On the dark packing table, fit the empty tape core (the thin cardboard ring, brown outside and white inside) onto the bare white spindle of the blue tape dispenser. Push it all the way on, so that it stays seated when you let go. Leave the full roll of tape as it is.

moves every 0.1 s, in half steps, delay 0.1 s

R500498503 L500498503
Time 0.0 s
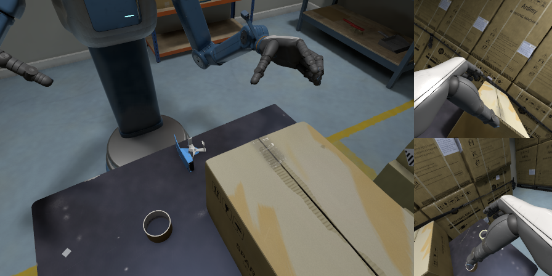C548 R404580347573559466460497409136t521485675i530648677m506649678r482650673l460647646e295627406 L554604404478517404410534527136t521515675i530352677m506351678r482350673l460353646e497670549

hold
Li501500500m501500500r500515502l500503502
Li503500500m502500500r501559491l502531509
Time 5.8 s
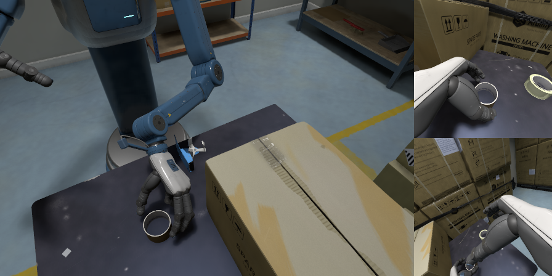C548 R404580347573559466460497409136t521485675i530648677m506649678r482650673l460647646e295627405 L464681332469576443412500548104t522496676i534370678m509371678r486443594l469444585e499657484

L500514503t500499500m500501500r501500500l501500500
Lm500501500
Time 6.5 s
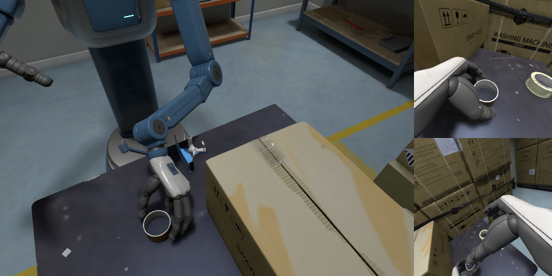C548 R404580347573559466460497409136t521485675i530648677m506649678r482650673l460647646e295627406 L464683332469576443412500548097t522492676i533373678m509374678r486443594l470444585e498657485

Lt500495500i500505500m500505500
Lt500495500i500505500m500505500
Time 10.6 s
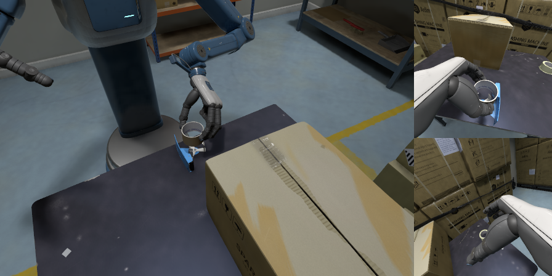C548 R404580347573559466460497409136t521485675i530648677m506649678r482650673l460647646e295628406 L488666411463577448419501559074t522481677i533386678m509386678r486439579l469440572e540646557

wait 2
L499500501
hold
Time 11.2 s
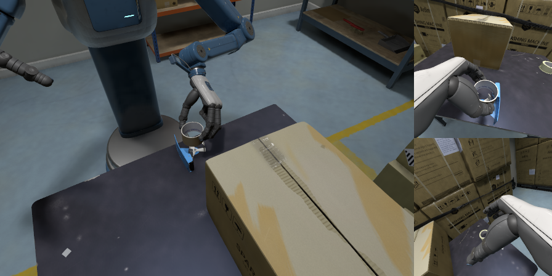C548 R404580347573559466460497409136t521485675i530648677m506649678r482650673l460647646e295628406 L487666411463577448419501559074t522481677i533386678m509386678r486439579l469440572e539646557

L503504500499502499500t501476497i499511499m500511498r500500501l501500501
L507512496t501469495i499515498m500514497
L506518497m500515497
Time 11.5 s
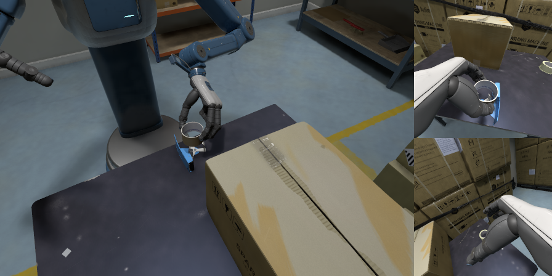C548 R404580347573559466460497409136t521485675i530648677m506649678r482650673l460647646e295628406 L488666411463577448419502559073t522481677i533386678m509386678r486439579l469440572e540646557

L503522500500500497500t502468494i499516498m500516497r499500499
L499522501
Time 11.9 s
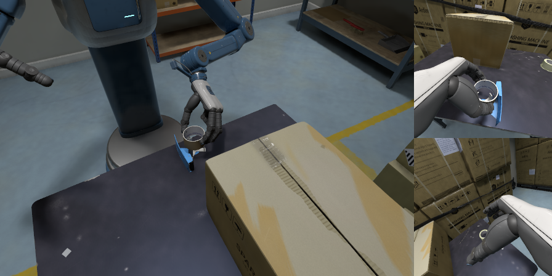C548 R404580347573559466460497409136t521485675i530648677m506649678r482650673l460647646e295628406 L488671410464577448420503560072t522480677i534387678m509386678r485439580l469440573e539646558

L500532503
L501532501
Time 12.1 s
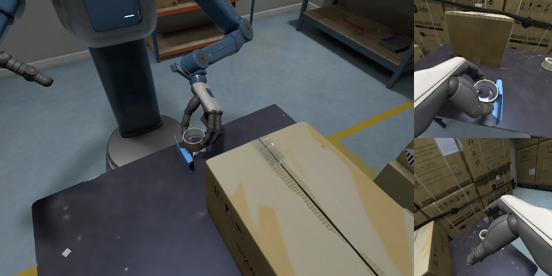C548 R404580347573559466460497409136t521485675i530648677m506649678r482650673l460647646e295628406 L488674410464578448420503560072t522480676i534387678m509386678r485439580l469440573e538647559

L501530501
L501524501
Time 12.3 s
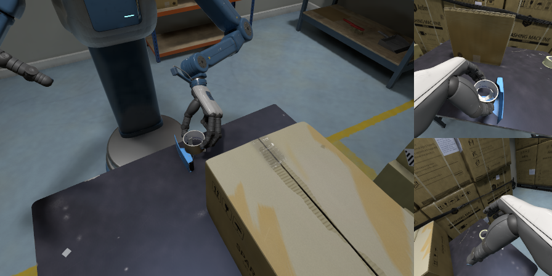C548 R404580347573559466460497409136t521485675i530648677m506649678r482650673l460647646e295628406 L488677410464578448420503560073t522481676i534386678m509386678r485439580l469440573e537647559

L500520503
L500518503
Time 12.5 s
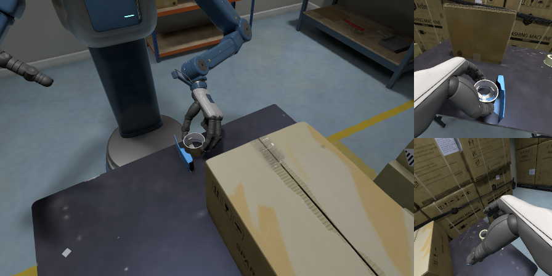C548 R404580347573559466460497409136t521485675i530648677m506649678r482650673l460647646e295628406 L488680410464577448420503560073t522481676i534386678m509386678r485439580l469440573e536647560

L500516503
L500518503
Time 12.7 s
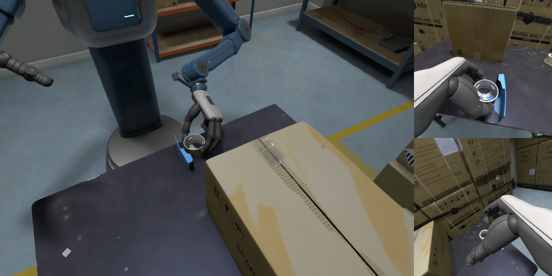C548 R404580347573559466460497409136t521485675i530648677m506649678r482650673l460647646e295627406 L489682410464577448420503560073t523481676i534386678m509386678r485439580l469440573e536648561

L499522501
L499526501
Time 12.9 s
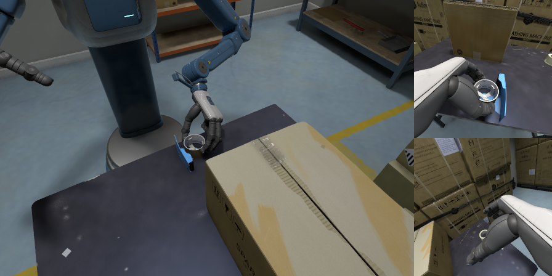C548 R404579347573559466460497409136t521485675i530648677m506649678r482650673l460647646e295627406 L489682410464577447420503560074t526481677i534386678m509386678r485439580l469440573e535648561

L497530500e497504497
L497528500e496506496
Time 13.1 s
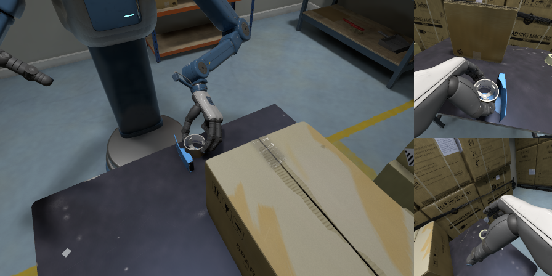C548 R404579347573558466460497409136t521485675i530648677m506649678r482650673l460647646e295628406 L489683410464577447420504560074t526481676i534386678m510386678r485439580l469440573e535648562

Le493508495
hold
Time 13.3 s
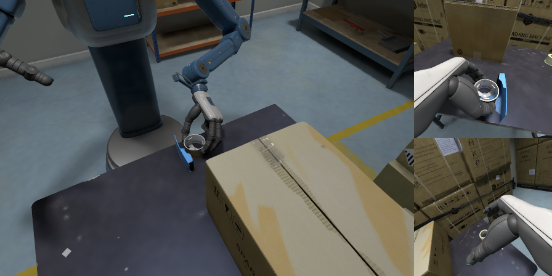C548 R404579347573559466460497409136t521485675i530648677m506649678r482650673l460647646e295628406 L489683410464577447420504560073t527481676i535386678m510387677r485439580l469440573e536647562

hold
L497516500
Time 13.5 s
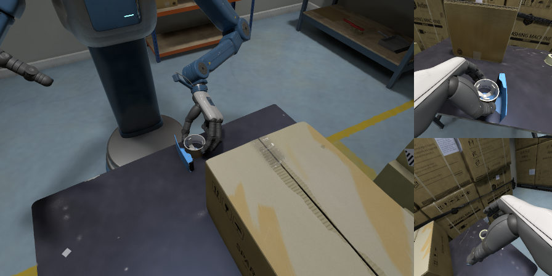C548 R404580347573559466460497409136t521485675i530648677m506649678r482650673l460647646e295628406 L489683410464577447420504560073t528481676i535386678m510387677r485439580l469440573e536648562

L497506500
L497498500
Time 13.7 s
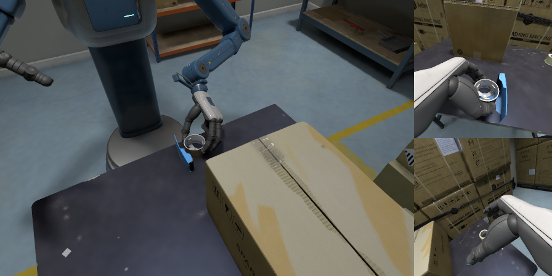C548 R404580347573559466460497409136t521485675i530648677m506649678r482650673l460647646e295628406 L489683410464577447420504559073t527481676i534386678m510387677r485439580l469440573e536648561

L497492500
L497490500
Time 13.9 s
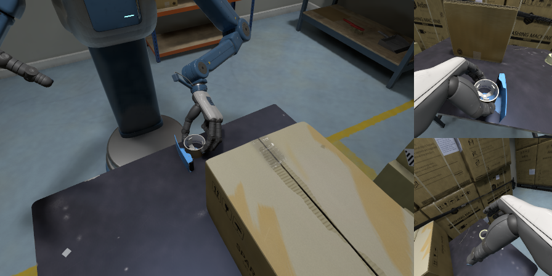C548 R404580347573559466460497409136t521485675i530648677m506649678r482650673l460647646e295628406 L489682410464577448420503559074t525481676i534386678m509386678r485439580l469440573e536648561

L497488500
hold
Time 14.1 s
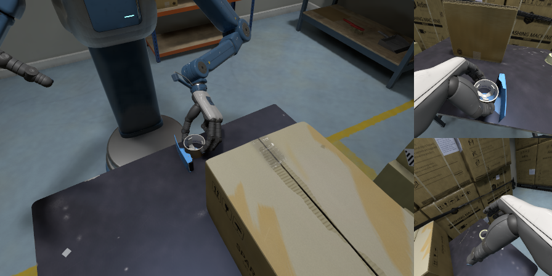C548 R404580347573559466460497409136t521485675i530648677m506649678r482650673l460647646e295628406 L488682410464578448420503559074t524481676i534386678m509386678r485439580l469440573e536648561

Lt503468494l500500499
hold
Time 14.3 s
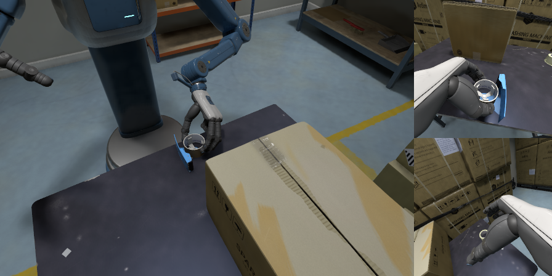C548 R404579347573559466460497409136t521485675i530648677m506649678r482650673l460647646e295628405 L488681410465578448420503559074t523481676i534386678m509386678r485439580l469440572e536648560

hold
L501502501
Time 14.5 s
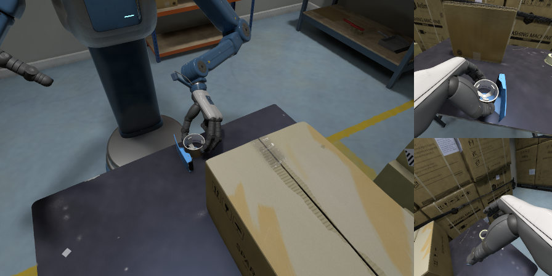C548 R404579347573559466460497409136t521485675i530648677m506649678r482650673l460647646e295628406 L488681410465578448420503559074t524481676i534386678m509386678r485439579l468440572e536648560

L501506501t502475497i499512499m499513498
L500506503t500492500i500504500m500504500
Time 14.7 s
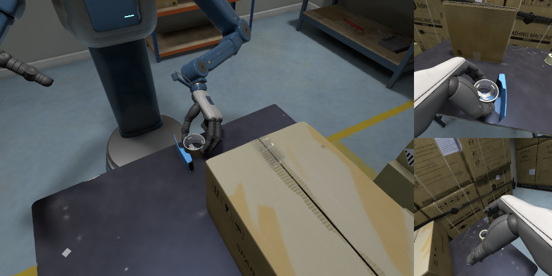C548 R404580347573559466460497409136t521485675i530648677m506649678r482650673l460647646e295628406 L489682410465578448420503559074t524481676i534386678m509386678r485439579l468440572e536648560

Lt500501500i500499500m501500500
Lm500499500
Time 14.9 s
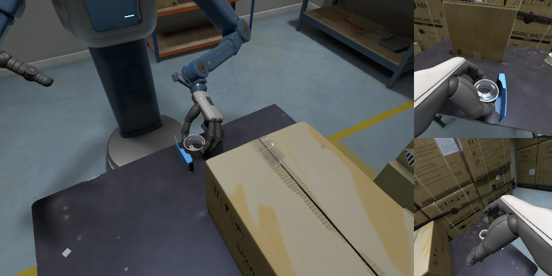C548 R404580347573559466460497409136t521485675i530648677m506649678r482650673l460647646e295628406 L489682410464578448420503559075t525482677i534385678m509386678r485439579l468440572e535648561

Lt499500500i500499500
Lt499500500m500499500
Lt499502500i500497500m500497500
Lt499507500i500493500m500493500r500502503l501502503
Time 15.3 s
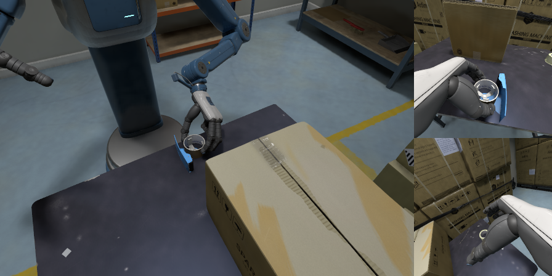C548 R404580347573559466460497409136t521485675i530648677m506649678r482650673l460647646e295628406 L488682410464577448420503559079t524484677i534383678m509384678r485439579l468440572e535648561

Lt498508500i499492500m500492500r500501505l501502505
Lt498505500i499496500m500495500r501504507l501503508
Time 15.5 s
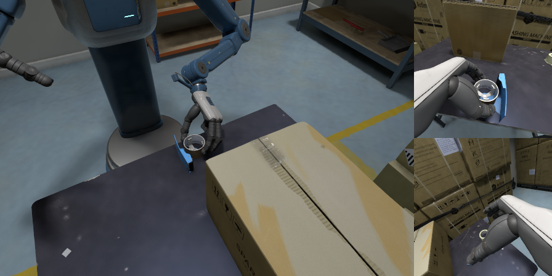C548 R404580347573559466460497409136t521485675i530648677m506649678r482650673l460647646e295628406 L488682410464577448420503559090t523490677i534377678m509378678r485441582l469442575e535648561

Lt498501500m500499500r500502508l501502507
Li500501500r500500506l501500504
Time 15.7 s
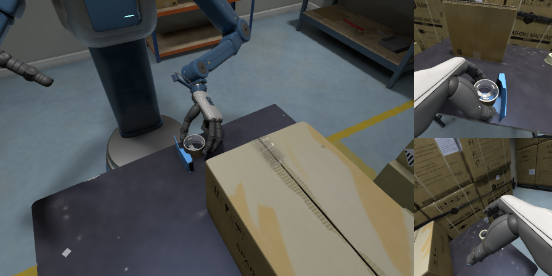C548 R404580347573559466460497409136t521485675i530648677m506649678r482650673l460647646e295628406 L488682410464577448420503559093t522491677i533376678m509376678r486443586l469444578e535648561

L501496501t499501500i500499500m500499500r500499505l501500502
L503482503t500505500i500495500m500495500r500500503l501500502e510492493
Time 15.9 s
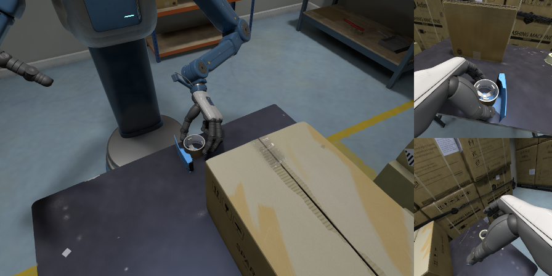C548 R404580347573559466460497409136t521485675i530648677m506649678r482650673l460647646e295628406 L488682410464577448420503559093t522491677i533377678m509377678r486442590l469444581e535648561

L505466506t500505500m500494500r500500503l500500502e517488492
L512444516i500496500r500501502l500500502e528476498
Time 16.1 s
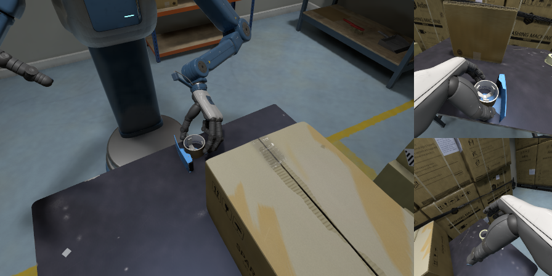C548 R404580347573559466460497409136t521485675i530648677m506649678r482650673l460647646e295627406 L489679410464577448420503559101t521495677i533372678m509372678r486443592l469444583e537647560

L522434526e539464510
L535432538l501501501e550448525
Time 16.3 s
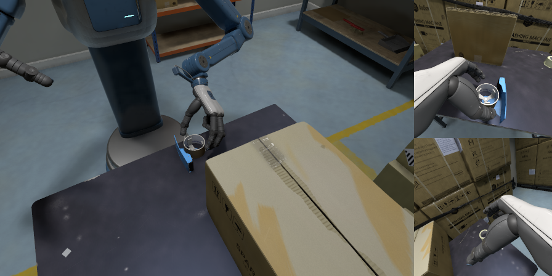C548 R404580347573559466460497409136t521485675i530648677m506649678r482650673l460647646e295628406 L490674412465577447419503559103t521496677i533371678m509371678r486443593l469444584e538646561

L545444548e555434539
L553456557e557422553
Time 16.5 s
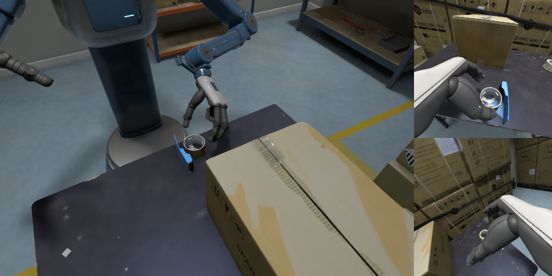C548 R404580347574558466460497408136t521485675i530648677m506649678r482650673l460647646e295627406 L494668416465577447419504559103t521496677i533371678m509371678r486443594l470444584e543641563

L554466559e556412560
L549476553e547414554
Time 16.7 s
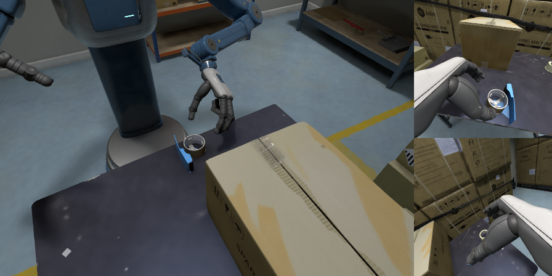C548 R404580347574558466460497408136t521485675i530648677m506649678r482650673l460647646e295628406 L501663423465577448420503559104t521496677i533371678m509371678r486443594l470445584e551628572

L538484541
L522492523
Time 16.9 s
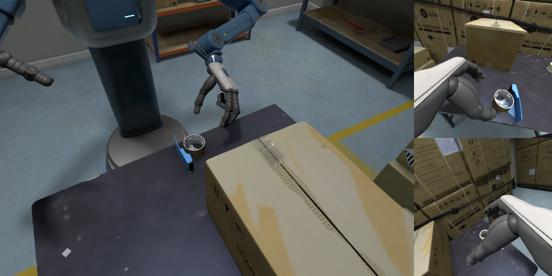C548 R404579347573558466460497409136t521485675i530648677m506649678r482650673l460647646e295628406 L505661427464577448420503560104t521496677i533371678m509371678r486443594l470445584e555620577

hold
hold
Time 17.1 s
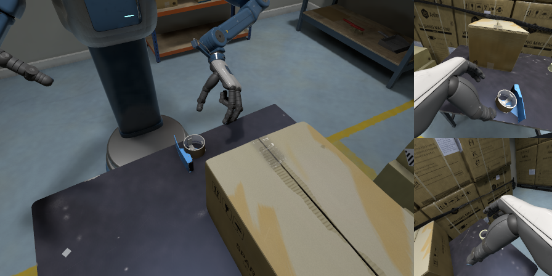C548 R404580347573559466460497409136t521485675i530648677m506649678r482650673l460647646e295628406 L506661428464577448420503560104t521496677i533371678m509371678r486443594l470445584e556619578

L499498501
hold
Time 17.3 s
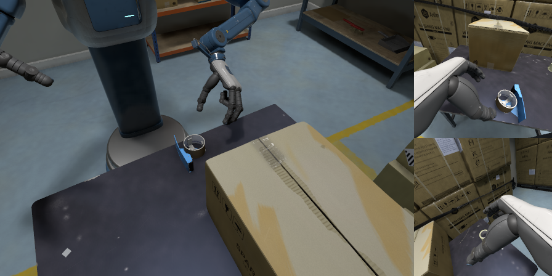C548 R404580347573559466460497409136t521485675i530648677m506649678r482650673l460647646e295628406 L506661428464577448420503560104t521496677i533371678m509371678r486443594l470445584e556618578

hold
hold
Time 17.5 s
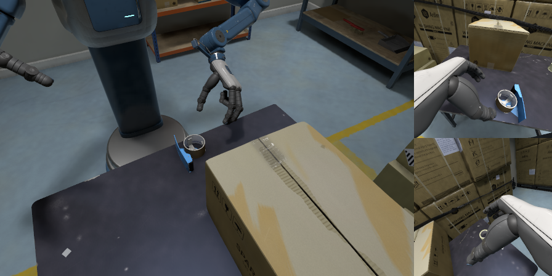C548 R404580347573559466460497409136t521485675i530648677m506649678r482650673l460647646e295628406 L506661428464577448420503560104t521496677i533371678m509371678r486443594l470445584e556618578

hold
hold
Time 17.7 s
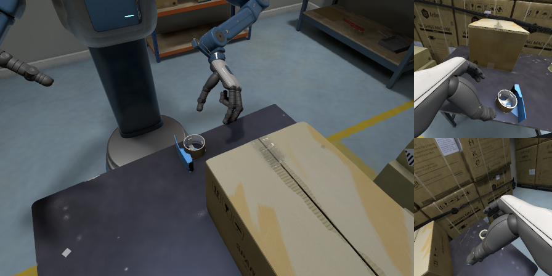C548 R404580347573559466460497409136t521485675i530648677m506649678r482650673l460647646e295628406 L506661428464577448420503560104t521496677i533371678m509371678r486443594l470445584e556618578

hold
hold
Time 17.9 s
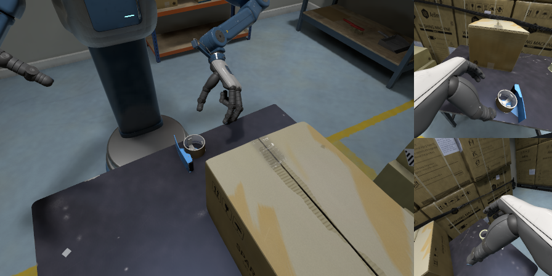C548 R404580347573559466460497409136t521485675i530648677m506649678r482650673l460647646e295628406 L506661428464577448420503560104t521496677i533371678m509371678r486443594l470445584e556618578

hold
hold
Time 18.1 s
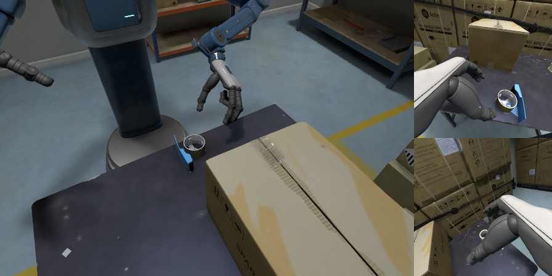C548 R404580347573559466460497409136t521485675i530648677m506649678r482650673l460647646e295628406 L506661428464577448420503560104t521496677i533371678m509371678r486443594l470445584e556618578

done
